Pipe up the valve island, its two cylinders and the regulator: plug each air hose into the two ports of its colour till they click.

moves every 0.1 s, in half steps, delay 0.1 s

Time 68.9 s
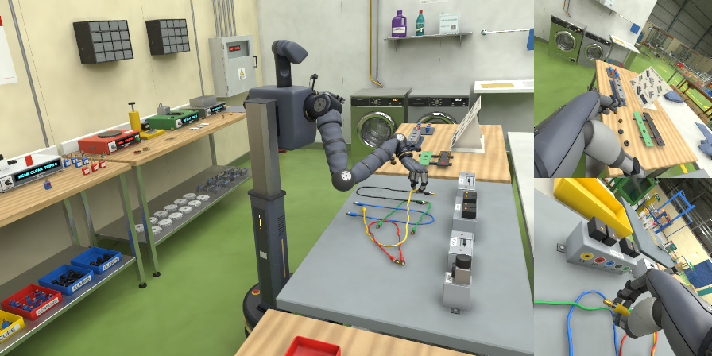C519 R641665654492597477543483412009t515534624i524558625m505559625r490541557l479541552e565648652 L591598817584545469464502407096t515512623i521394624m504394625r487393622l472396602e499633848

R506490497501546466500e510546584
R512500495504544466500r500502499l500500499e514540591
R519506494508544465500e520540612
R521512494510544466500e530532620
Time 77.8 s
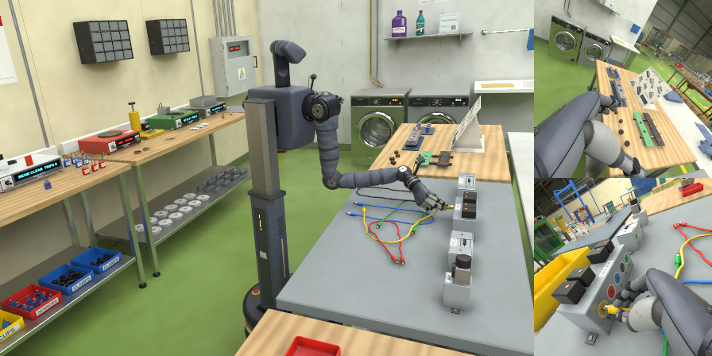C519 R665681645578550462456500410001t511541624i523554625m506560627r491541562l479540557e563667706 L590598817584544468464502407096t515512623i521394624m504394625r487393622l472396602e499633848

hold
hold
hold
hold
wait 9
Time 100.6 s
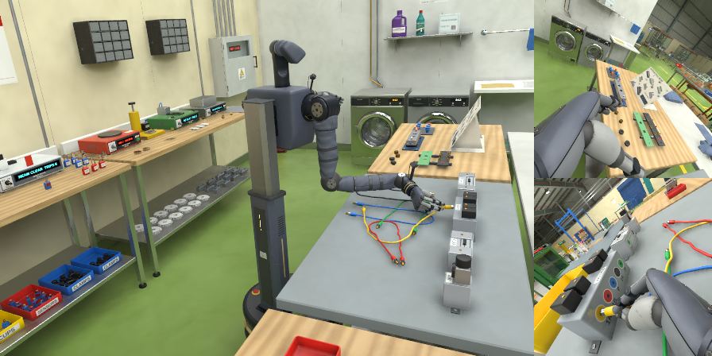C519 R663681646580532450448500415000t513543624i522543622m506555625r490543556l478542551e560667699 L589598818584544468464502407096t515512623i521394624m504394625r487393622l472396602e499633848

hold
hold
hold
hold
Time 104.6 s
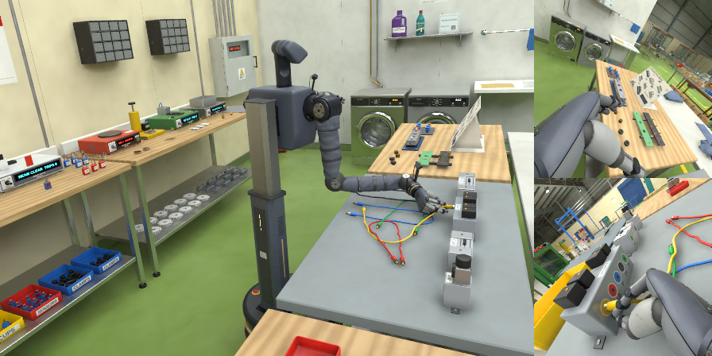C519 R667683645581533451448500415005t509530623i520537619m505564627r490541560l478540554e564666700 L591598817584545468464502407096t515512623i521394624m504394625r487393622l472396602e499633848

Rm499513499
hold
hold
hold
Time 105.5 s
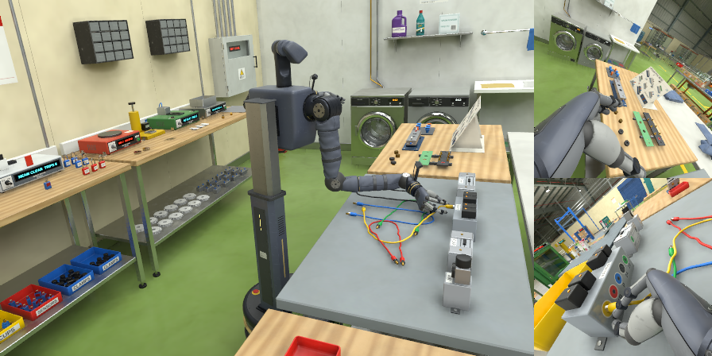C519 R667682645580534451448500415019t511523624i520537619m504578626r490541560l478540554e564666700 L591598817584545469464502407096t515512623i521394624m504394625r487393622l472396602e499633848

R491456514
R483458529500498506500e487502509
R483452555491490514500e479502506
R485444574484482526500e478500482
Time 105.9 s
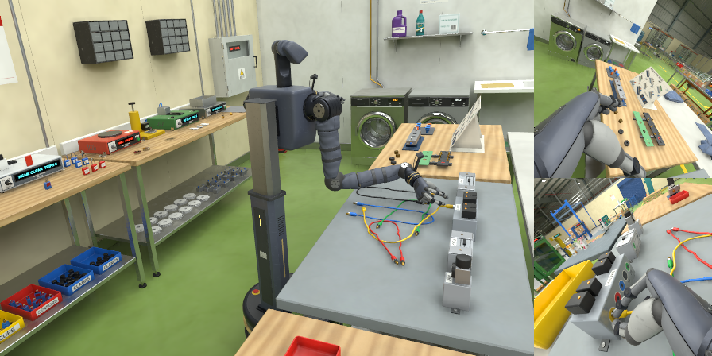C519 R665673648578541452448498414019t511523624i520537619m504578626r490541560l478540554e563667702 L591598817584545469464502407096t515512623i521394624m504394625r487393622l472396602e499633848

R490442589478476535500e486496444
R494448593473468539500e500492418
R498454595473462542500e511490430
R502458596473460542500e517492460
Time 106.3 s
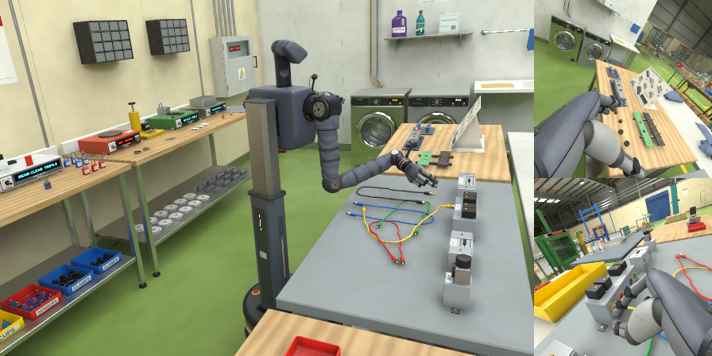C519 R663661667574553459467474409019t511523624i520537619m504578625r490541560l478540554e560666693 L591598817584545468464502407096t515512623i521394624m504394625r487393622l472396602e499633848

R509458598473458539500e525494482
R515460598475456537500e533496494
R521462598476454536500e544496500
R528466597479454533500e551494505
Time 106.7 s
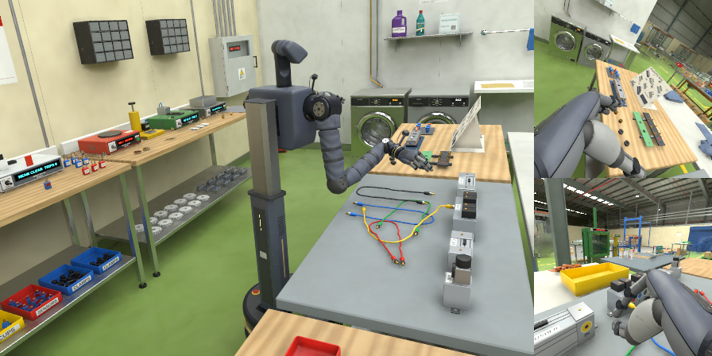C519 R664653688567567469507453412019t511523624i520537619m504578625r490541560l478540554e566665687 L591598817584545469464502407096t515512623i521394624m504394625r487393622l472396602e499633848

R532468596479452530500e558492509
R534468595481452529500e560488512
R532468596482450528500e562486513
R529468596485446525500e562482513
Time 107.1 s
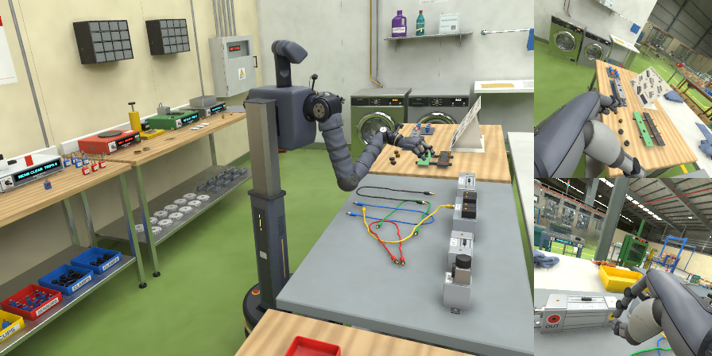C519 R670646709559578480547446430019t511523624i520537619m504578625r490541560l478540554e578663690 L591598817584545469464502407096t515512623i521394624m504394625r487393622l472396602e499633848

R522468591486442524500e558482509
R513470587486440524500e555480503
R497472576488438522500e547478495
R485472566491436519500
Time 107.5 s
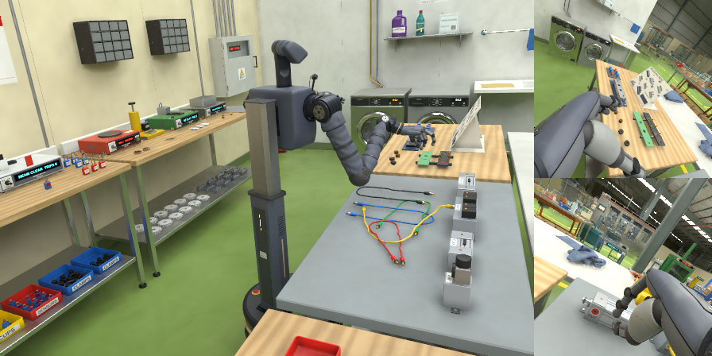C519 R675640730549587493579452463019t511523624i520537619m504578625r490541560l478540554e591659692 L591598817584545469464502407096t515512623i521394624m504394625r487393622l472396602e499633848

R471474554494434517500
R463478543495436515500
R464484526498450510500
R471490510500466506500
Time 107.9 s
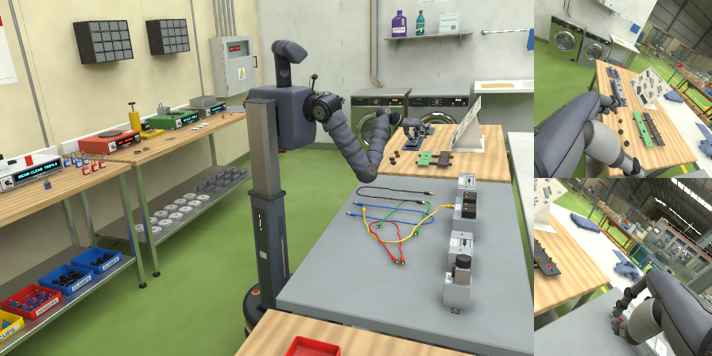C519 R669635743537593507592463508019t511523624i520537619m504578625r490541560l478540554e597655688 L591598817584545468464502407096t515512623i521394624m504394625r487393622l472396602e499633848

R484496504
R496498501501496501500
hold
hold
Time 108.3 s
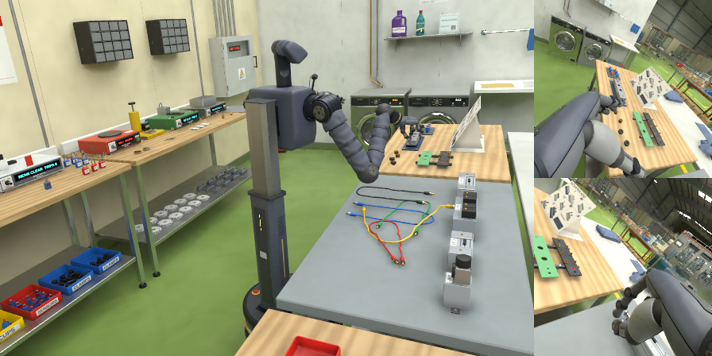C519 R665633745533594513591465522019t511523624i520537619m504578625r490541560l478540554e597654685 L591598817584545469464502407096t515512623i521394624m504394625r487393622l472396602e499633848

R499500499500500500500
R499500499
B498500501
B493500505
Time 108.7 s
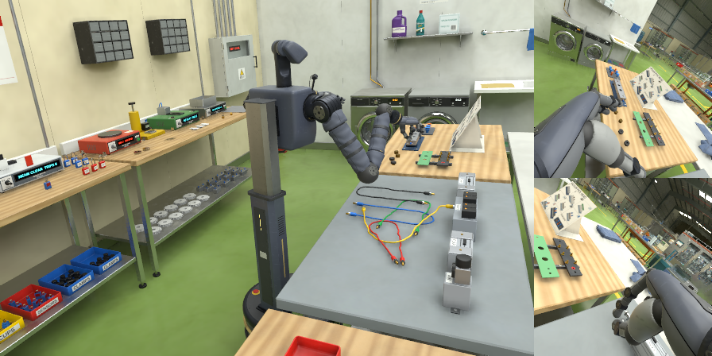C519 R665634745533594513591465522019t511523624i520537619m504578626r490541560l478540554e597654685 L591598817584545469464502407096t515512623i521394624m504394625r487393622l472396602e499633848

B485500510
B477500516
B470500520
R494496497 B463499525
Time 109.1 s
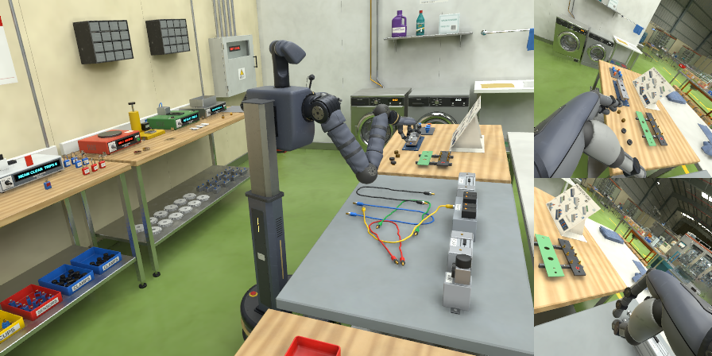C519 R661634746532594514590465525019t511523624i520537619m504578625r490541560l478540554e594654683 L585598816585545471467502406096t515512623i521394624m504394625r487393622l472396602e491633844

L496498498 B457499530
B451499534
R499498499 B445498538
R499498499 B440498543
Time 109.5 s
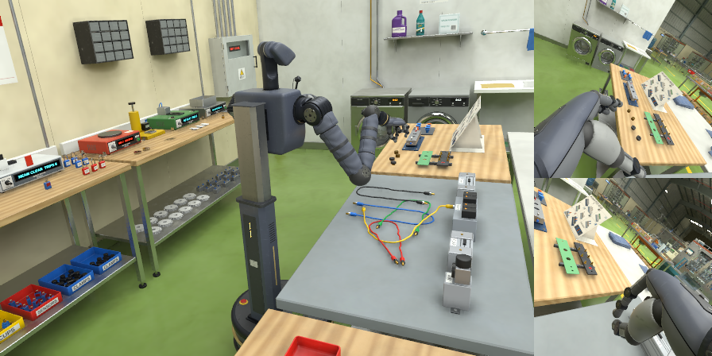C519 R646634746531594516588465533019t511523624i520537619m504578625r490541560l478540554e586654678 L564598809587545478475502403096t515512623i521394624m504394625r487393622l472396602e469633829

B437497545
B434497547
B431497548
B429497548
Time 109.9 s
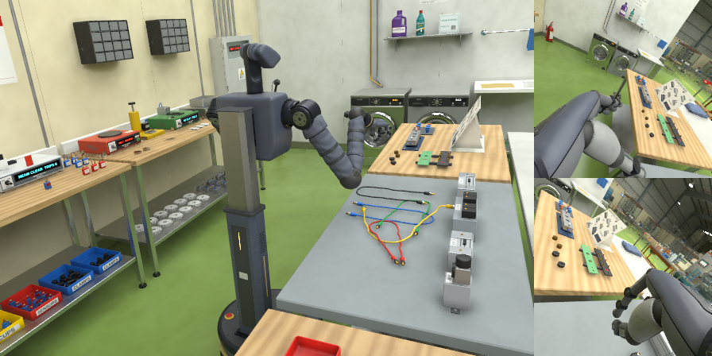C519 R624633746529594521582465545019t511523624i520537619m504578625r490541560l478540554e574654670 L534598796589545491489502401096t515512623i521394624m504394625r487393622l472396602e438633803

R500500497 B428497550
B428497551
B430496550
B432496549
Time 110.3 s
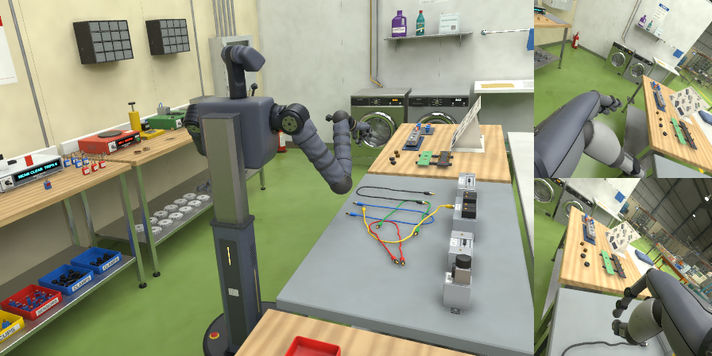C519 R601633739525594525575465556019t511523624i520537619m504578625r490541560l478540554e562654657 L504598776589545504504502400096t515512623i521394624m504394625r487393622l472396602e407633768

B434497545
B438497541
B442497540
B447498537
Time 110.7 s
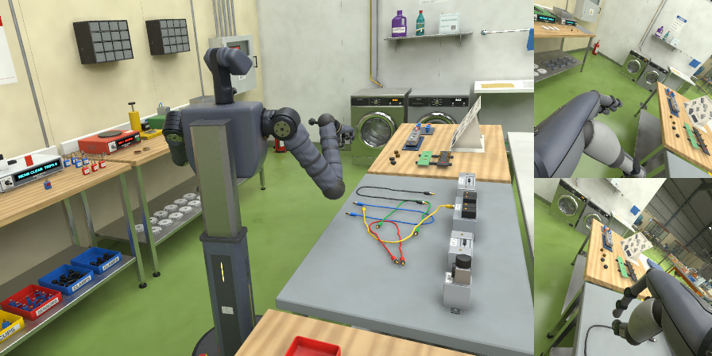C519 R579633732522594528566465567019t511523624i520537619m504578626r490541560l478540554e553654645 L478598754588545517518502402096t515512623i521394624m504394625r487393622l472396602e384633732

B452498532
B459498529
B465499524
R501502501 B473499517
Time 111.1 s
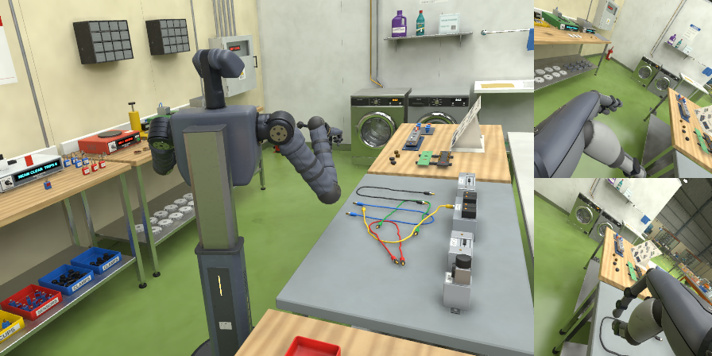C519 R564633724518593530558465573019t511523624i520537619m504578626r490541560l478540554e548654635 L462598735586545527529502404096t515512623i521394624m504394625r487393622l472396602e370633704

R503502500 L504502504 B480499513
B488499509
B495499503
B499499499
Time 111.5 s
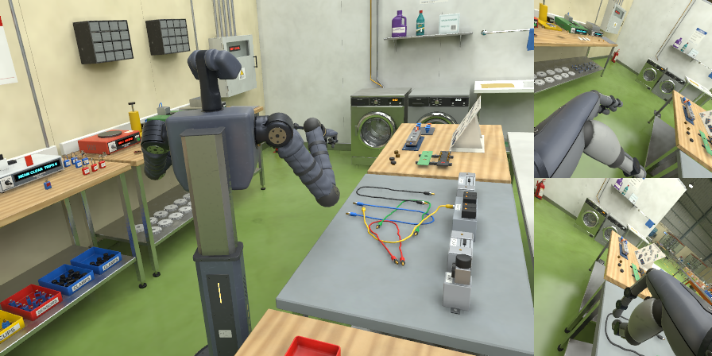C519 R559633719517593531555465575019t511523624i520537619m504578625r490541560l478540554e546654630 L456598726584545530533502405096t515512623i521394624m504394625r487393622l472396602e366634691

B500499496
R501500501 L500500500 B500499492
B500499487
B500499482
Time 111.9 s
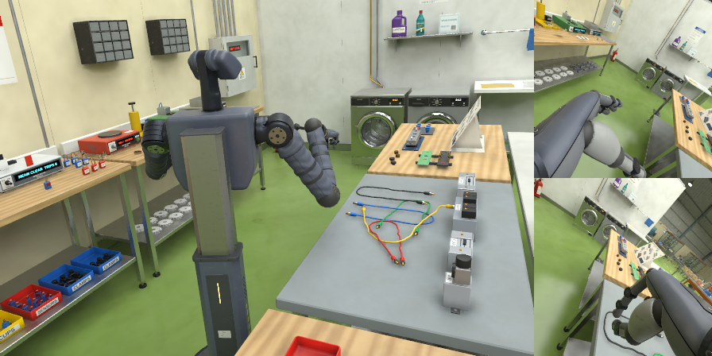C519 R561634718518594531557465575019t511523624i520537619m504578626r490541560l478540554e546654628 L458598727585545528531502405096t515512623i521394624m504394625r487393622l472396602e367633692

B500499477
R501500499 B500499473
R501500499 L503500500 B500499468
B500499464
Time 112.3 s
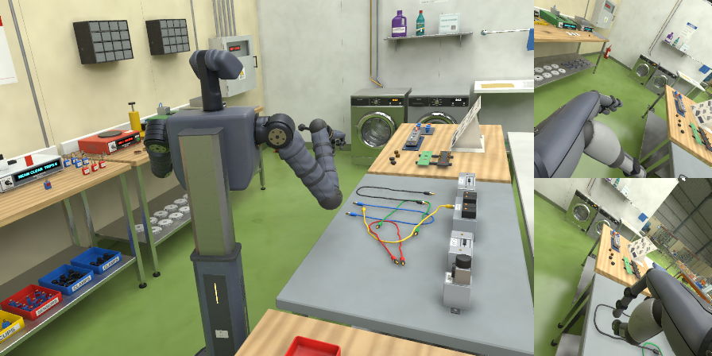C519 R568634709520594529561465571019t511523624i520537619m504578625r490541560l478540554e547654621 L466598725587545523525502403096t515512623i521394624m504394625r487393622l472396602e373633698

B500499460
B500499456
B500499452
R501500499 B500499449
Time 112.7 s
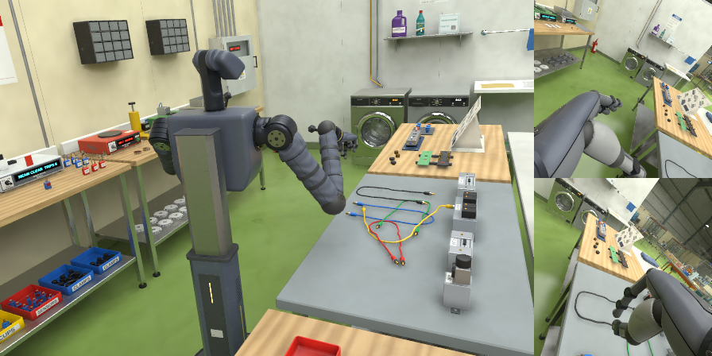C519 R579633694523594527569465563019t511523624i520537619m504578625r490541560l478540554e548654609 L480598722589545512513502401096t515512623i521394624m504394625r487393622l472396602e385633706

B499499446
B499499442
B499499438
B500499435
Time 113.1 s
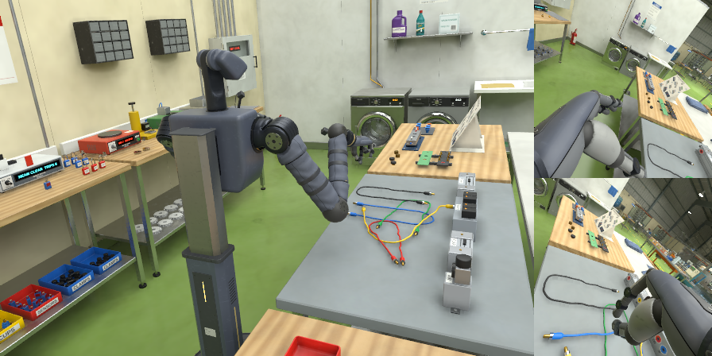C519 R592634671527594523579465551019t511523624i520537619m504578625r490541560l478540554e547654592 L498598715589545498497502400096t515512623i521394624m504394625r487393622l472396602e401633714

B500499433
B499499431
R499500499 B499499428
B499499424
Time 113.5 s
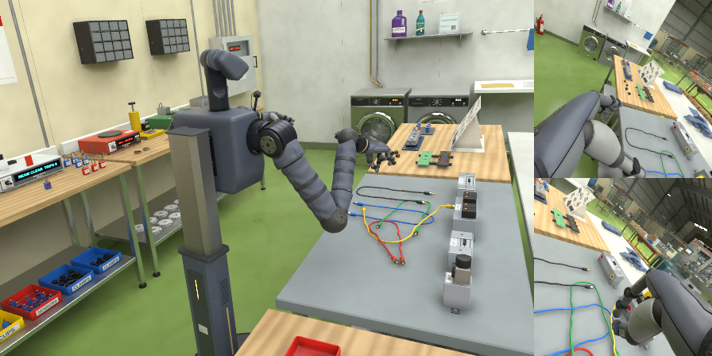C519 R602634641531594517587465534019t511523624i520537619m504578625r490541560l478540554e542654572 L519598702587545480477502403096t515512623i521394624m504394625r487393622l472396602e424633721

L500500497 B499499422
L501500499 B499499421
B499499419
R500500500 B499499418
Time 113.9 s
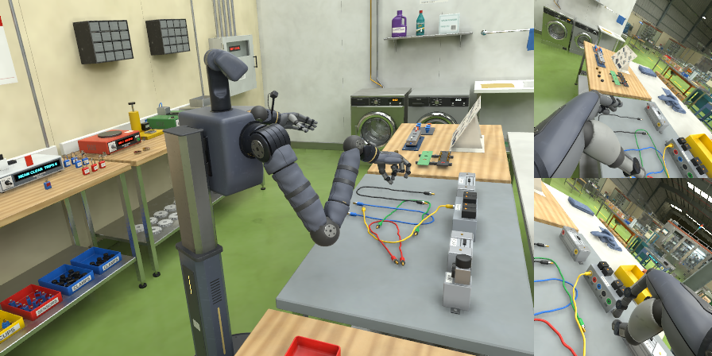C519 R605634603534594509593465513019t511523624i520537619m504578625r490541560l478540554e531654550 L539598682580545460455502411096t515512623i521394624m504394625r487393622l472396602e451634723

B499499416
B499499415
B499499414
B499499413
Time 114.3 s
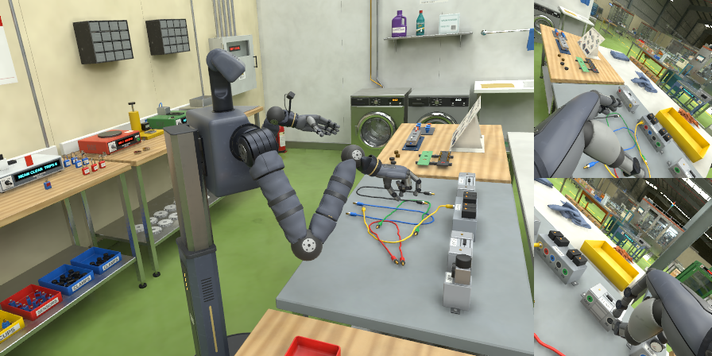C519 R599634563535594500593465489019t511523624i520537619m504578625r490541560l478540554e514654531 L555598656568545441434502425096t515512623i521394624m504394625r487393622l472396602e480633718

B499498412
B499498412
B499498412
B498498413
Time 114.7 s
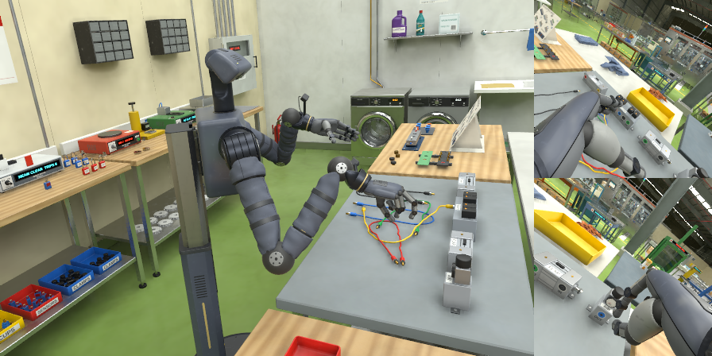C519 R582634524534594491587465465019t511523624i520537619m504578625r490541560l478540554e492654515 L564598626550545426416502445096t515512623i521394624m504394625r487393622l472396602e508633705

B498498413
B498498413
B498498413
B498498415
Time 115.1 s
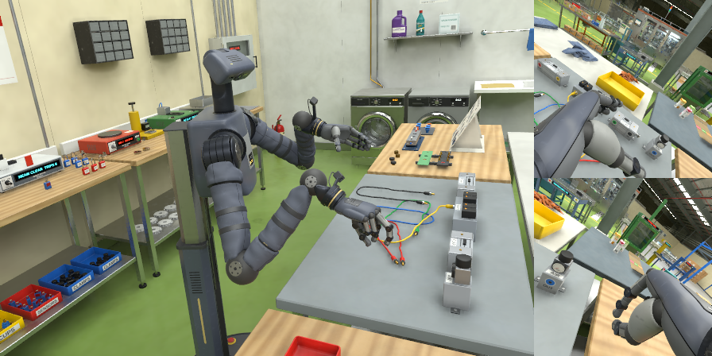C519 R556634491531594483575465444019t511523624i520537619m504578626r490541560l478540554e466654506 L565598594529545415405502469096t515512623i521394624m504394625r487393622l472396602e531633685

B498498416
B498498418
B498497420
B498497421
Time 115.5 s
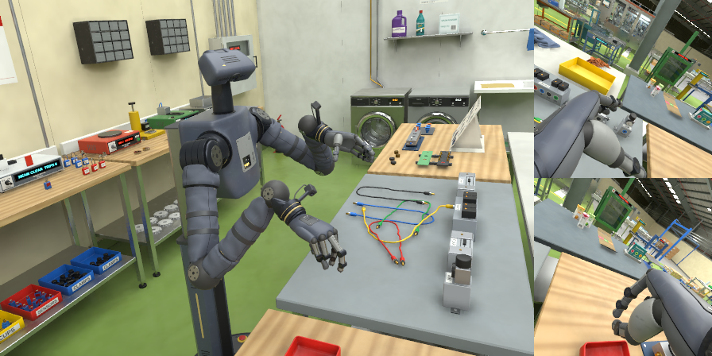C519 R523634467525594475558465427019t511523624i520537619m504578625r490541560l478540554e440654504 L558598564506545411400502494096t515512623i521394624m504394625r487393622l472396602e548633661

B498497423
B499497425
B499497428
B499497432
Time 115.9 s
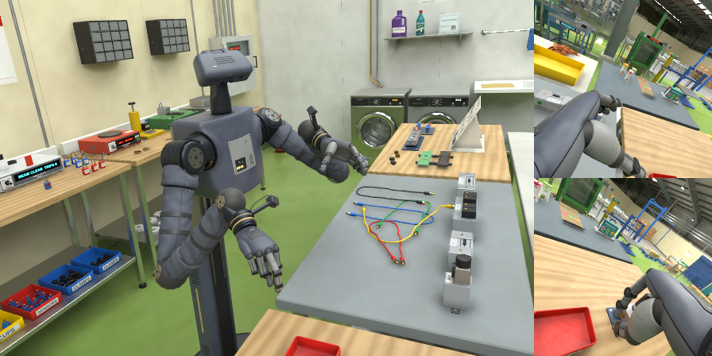C519 R488634453519594470539465415019t511523624i520537619m504578625r490541560l478540554e416654509 L545598539485545412402502517096t515512623i521394624m504394625r487393622l472396602e558633636

B499497434
B499497436
B499497440
B499497443
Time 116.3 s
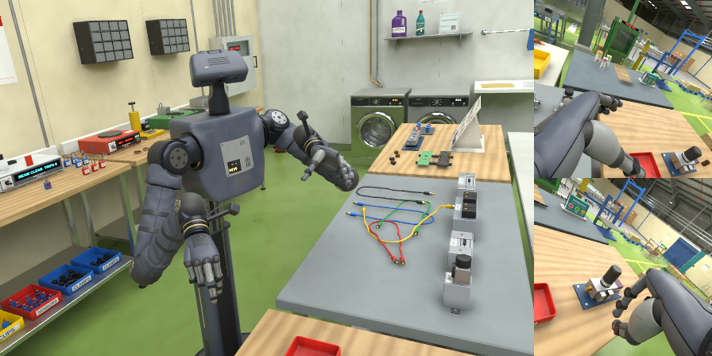C519 R457634448513594467522465409019t511523624i520537619m504578625r490541560l478540554e397654516 L530598521468545416407502537096t515512623i521394624m504394625r487393622l472396602e562633612

B500497446
B500497449
L501500501 B500497454
R503500500 B500497458
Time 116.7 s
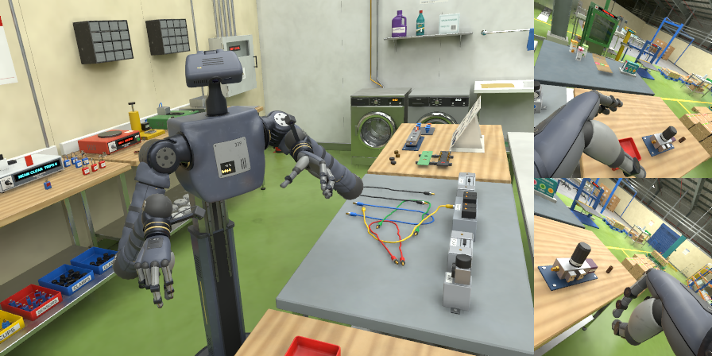C519 R430634448507594465506465407019t511523624i520537619m504578626r490541560l478540554e383654526 L514598508454545423414502552096t515512623i521394624m504394625r487393622l472396602e561633593

B500497461
B500497466
B500497469
B500497473
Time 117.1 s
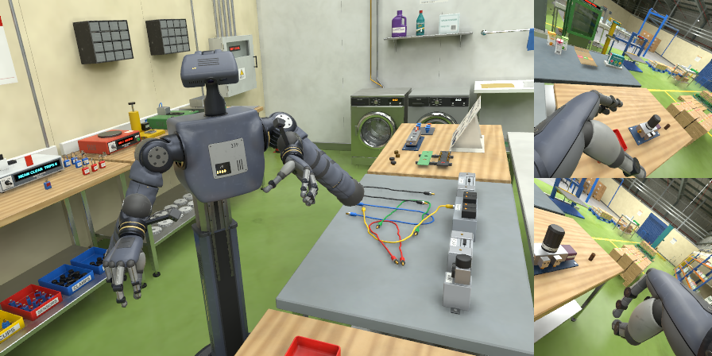C519 R412634451503594465495465406019t511523624i520537619m504578625r490541560l478540554e374654534 L502598501446545429421502561096t515512623i521394624m504394625r487393622l472396602e558634580

B500497477
B501497482
R503498500 L503500503 B501497486
L503500500 B501497492
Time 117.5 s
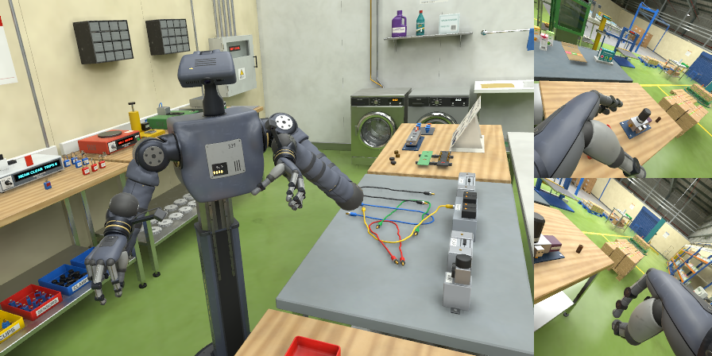C519 R400634454500594465488465407019t511523624i520537619m504578626r490541560l478540554e369654539 L494598497441545433426502567096t515512623i521394624m504394625r487393622l472396602e556634572

B500497496
hold
hold
hold
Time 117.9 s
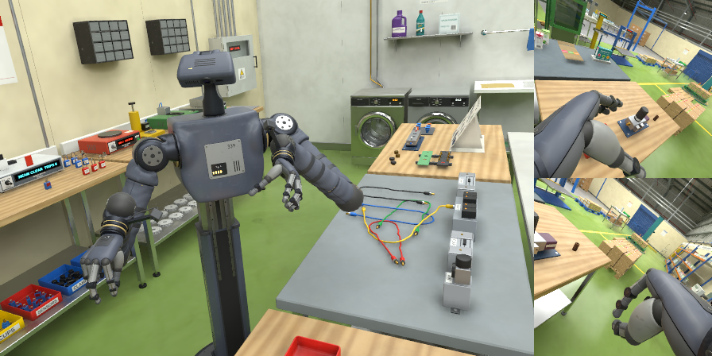C519 R398634455500594465487465407019t511523624i520537619m504578625r490541560l478540554e368654540 L493598497440545434427502568096t515512623i521394624m504394625r487393622l472396602e556634570

hold
hold
hold
hold
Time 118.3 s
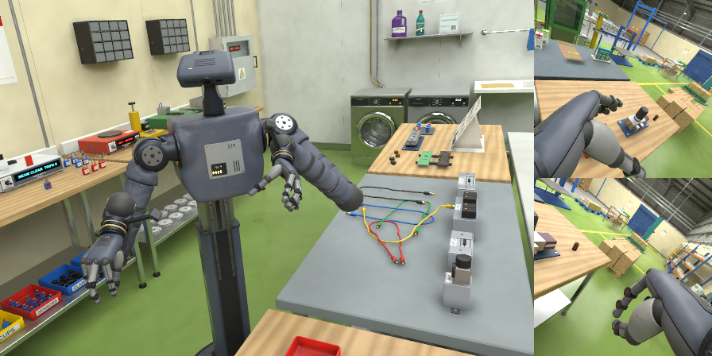C519 R398634455500594465487465407019t511523624i520537619m504578626r490541560l478540554e368654540 L492598497440545434427502568096t515512623i521394624m504394625r487393622l472396602e556634570

B500500500
Li501500500r500508501l500501501
Li502500500m501500500r500538496l502520507
Lm502500500r502563471l505552498
Li502500500r502554450l507562471
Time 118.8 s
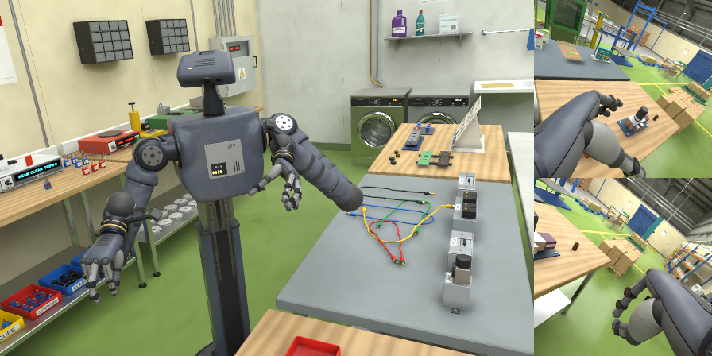C519 R398633455500594465487465407019t511523624i520537619m504578625r490541560l478540554e368654540 L492598497440545434427502568096t515512623i522395624m504394625r487407623l472401605e556634570

Lr502527451l505541452
Lr501505473l502514464
Ll500499485
Lr500499497l501500497
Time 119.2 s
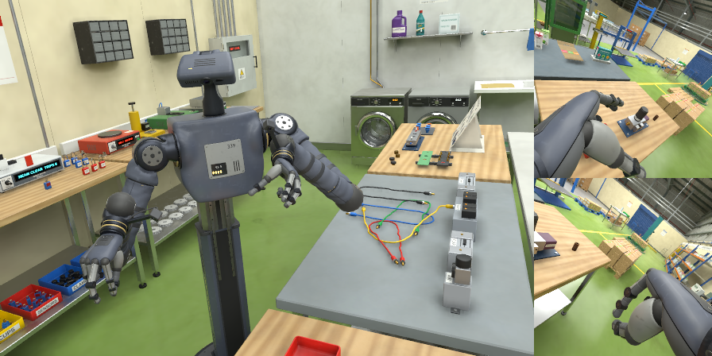C519 R398633455499594465487465407019t511523624i520537619m504578625r490541560l478540554e368654540 L492598497440545434427502568096t515512623i524395624m506394625r490460569l478462566e556634570

L509504495t500492501i500511501m500508500l501500496
L525510482t500488501i500515501m500512500
L549518473503500497500t500488501i500513500m500512500
L577528474507498493500t500488500i500511500m500512500
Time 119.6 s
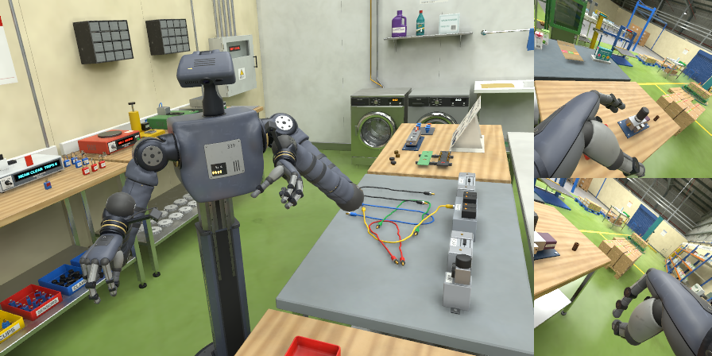C519 R398634455500594465487465407019t511523624i520537619m504578626r490541560l478540554e368654540 L495599495440545434427502568087t515505624i524405626m506401625r490460566l479461561e557634572

L595534482512496489500t500487500i500512500m500512500
L599534489515496486500t500487500i500512500m500512500e552472556
L599532498516494482500t500488500i500512500m500512500e551464551
L600532505518494478500t500489500i500507500m500512500e545464551
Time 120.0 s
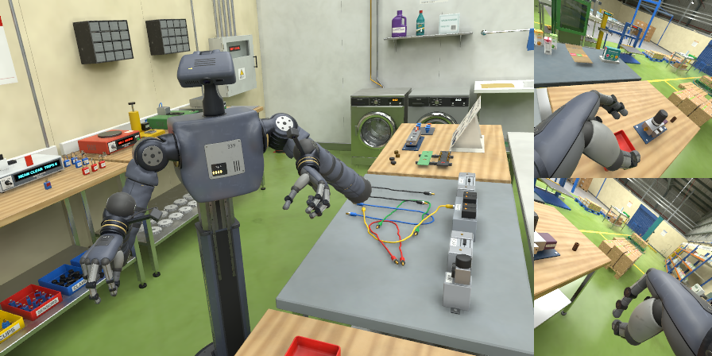C519 R398633455500594465487465407019t511523624i520537619m504578626r490541560l478540554e368654540 L514606491444554437426502567057t515490624i524420625m506416625r490460566l479461560e567631583

L599532512519494477500t500490500i500505500m500507500e539464551
L597530519519494477500t500498500i500504500m500505500
L595530526521492475500t500497500m500503500
L594530533521492475500t500496499i500503499m500503499
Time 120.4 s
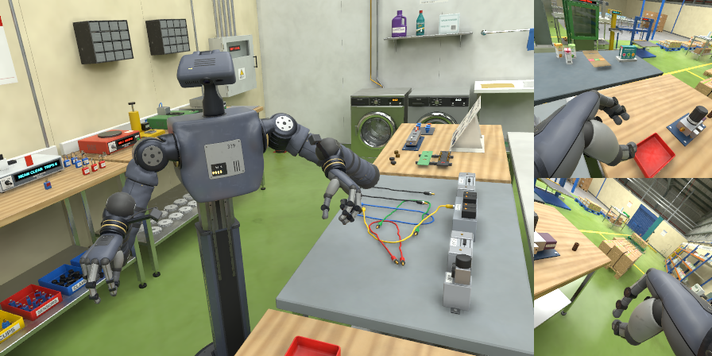C519 R398633455500594465487465407019t511523624i520537619m504578626r490541560l478540554e368654540 L536614493458571443423506564036t515479624i524428625m506427625r490460566l479461560e575623595

L591530539521492475500t501482496i499509498m500509497r500500498l500500498
L589532543519492474500t500496500i500502500m500502500r501500500l500500499
L586532545519492474500t500504501i500497501m501498501r500500501
L585530550519492474500r500500501l500500501e518458560
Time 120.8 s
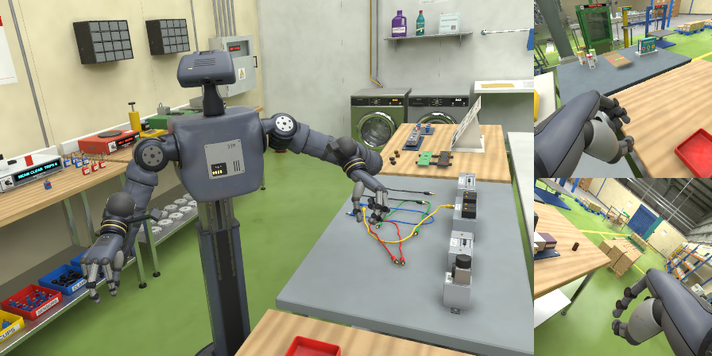C519 R398634455500594465487465407019t511523624i520537619m504578626r490541560l478540554e368654540 L556621501476585453421511561018t516468622i523435624m506434624r490460565l479461559e581616606

L582530555518492475500
L580530559516494477500
L576530563516494479500
L573530566516492479500
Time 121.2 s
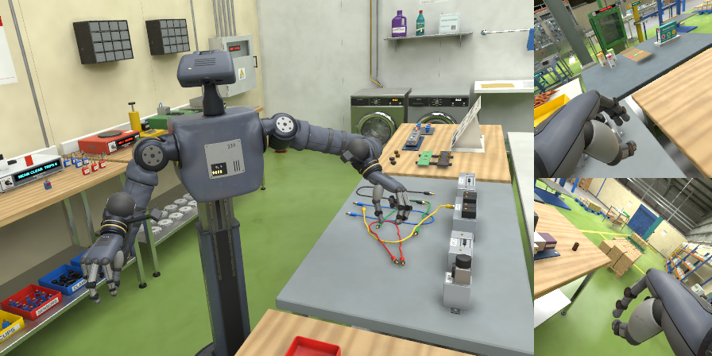C519 R398634455500594465487465407019t511523624i520537619m504578625r490541560l478540554e368654540 L575628513494593464421518559032t515477624i524430625m507429625r490460566l478461560e584607620

L568532570513492479500
L567532574512494481500
L562532579512494483500
L558532583513494485500
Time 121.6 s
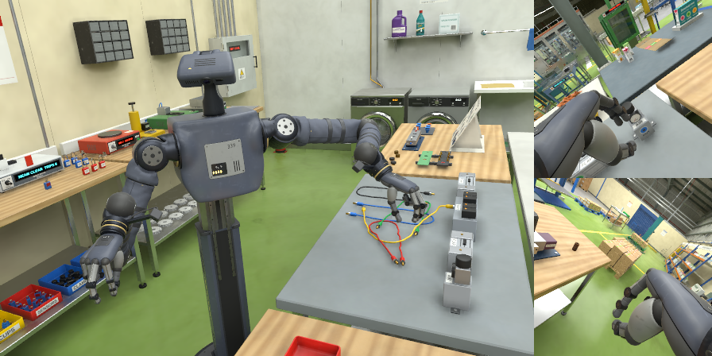C519 R398634455500594465487465407019t511523624i520537619m504578626r490541560l478540554e368654540 L591635529510596474421524557032t515477624i524430625m507429625r490460566l478461560e584592635

L552532585512494486500
L546534588509494489500
L541536591507494490500
L536536595506494492500e474438527
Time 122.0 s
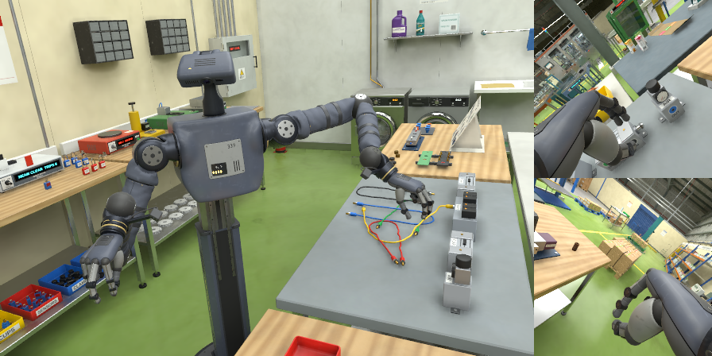C519 R398633455500594465487465407019t511523624i520537619m504578625r490541560l478540554e368654540 L604642548521596483421527555032t515477624i524430625m507429625r490460566l478461560e580571644

L532536596506496495500
L525538597506496497500
L518540598504494499500
L512542598504494499500
